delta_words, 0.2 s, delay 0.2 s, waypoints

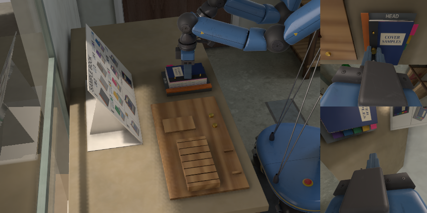R 46 1000 1604, -63 76 -15, -76 -64 -11, 0. L 59 1034 1426, 0 100 0, 4 0 100, 16. Base. Camera 1109, -3 64 77, 100 5 0

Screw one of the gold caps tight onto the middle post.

R left 1 cw 1 L down 4 cw 54 close 16 B500500500
